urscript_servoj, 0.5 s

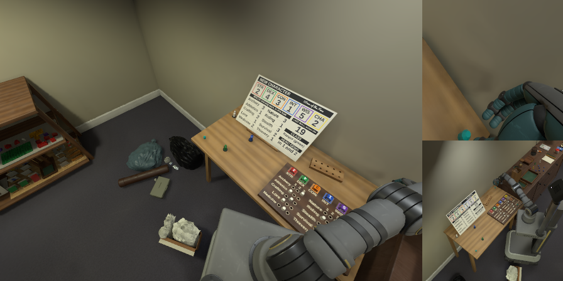R joints 45 67 -24 53 -118 -45 111, 468 -469 822, -1 1 -100, 95 -32 -1, 23, tips 13 22 105, 20 57 105, 5 57 105. Torso joints 519. Base. Camera 11 180 1483, 58 19 -80, 31 -95 0
servoj([0.7786, 1.1620, -0.4139, 0.9191, -2.0550, -0.7821, 1.9324])
rq_move(184)
set_thumb([0.013, 0.022, 0.105])
set_index([0.020, 0.057, 0.105])
set_middle([0.005, 0.057, 0.105])
set_torso([0.519])
set_base([0.000, 0.000, 0.0000])

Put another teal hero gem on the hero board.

servoj([0.7892, 1.2683, -0.4072, 0.8375, -2.0260, -0.7327, 1.9353])
rq_move(183)
set_thumb([0.013, 0.021, 0.105])
set_index([0.020, 0.056, 0.105])
set_base([0.000, 0.000, 0.0003])
